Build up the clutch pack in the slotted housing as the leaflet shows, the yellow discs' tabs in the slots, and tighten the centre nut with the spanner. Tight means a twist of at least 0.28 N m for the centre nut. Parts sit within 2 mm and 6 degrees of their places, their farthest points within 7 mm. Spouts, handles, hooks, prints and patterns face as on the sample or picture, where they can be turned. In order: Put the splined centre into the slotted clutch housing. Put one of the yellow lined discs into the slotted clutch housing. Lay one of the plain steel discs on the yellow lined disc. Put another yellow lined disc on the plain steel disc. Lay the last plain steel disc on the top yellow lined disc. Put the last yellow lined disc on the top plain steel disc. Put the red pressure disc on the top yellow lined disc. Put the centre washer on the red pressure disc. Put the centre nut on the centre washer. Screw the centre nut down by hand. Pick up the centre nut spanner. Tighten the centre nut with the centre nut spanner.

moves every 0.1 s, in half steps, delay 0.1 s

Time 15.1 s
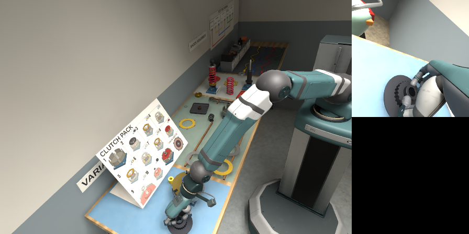C536 R479695355500600500407500462014t517526607i517566608m506544566e565584394

Rt501511496i502488495m500501498
Rt500512495i502488494
Ri502487494m500501500
R500494500t500513495
R500484500i502486493
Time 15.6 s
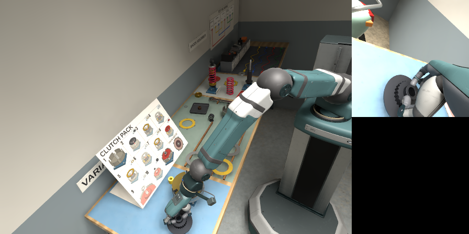C536 R479694355500600500407500462014t517526607i518566608m506545564e565583394

R500470500t501514494
R501454501
R501436501t501515493i503485492
R502414507
R503402518500502500500t501517493i503484492m500500499
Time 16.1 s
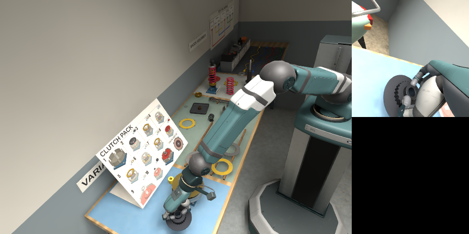C536 R479685355500600500407500462015t517526607i517566608m506545564e568576395

R508400539500506500500
R512412562500510500500t501517492i504483491
R518432583501512499500
R521454596501514499500
R525474605500516500500
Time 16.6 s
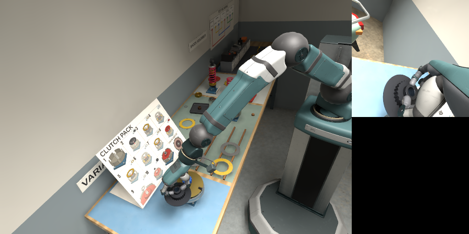C536 R481663364499600499406499467014t517526607i520566608m506545563e577559403

R529488609500518500500
R534496610501518499500
R538498611501518499500
R541500611501518499500
R543502608500518500500
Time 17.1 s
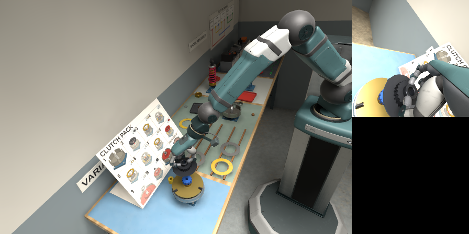C536 R490659394499600499401499483014t516527607i523566608m506545563e584549415

R548504606500520500500t504517492i498483490m500500499
R549504605501520499500
R552504605501520499500
R554504602501520499500
R558504600501520499500
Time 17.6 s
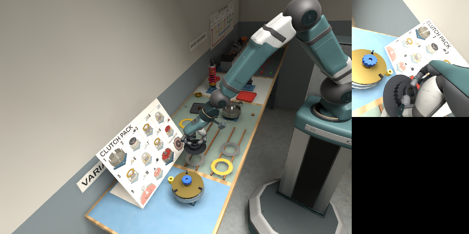C536 R503660421499600499400499500014t519526608i517566608m506545563e592542425

R560504601500522500500
R563504601501524501500
R564506600501524499500
R564504597501524499500
R564506597501524499500
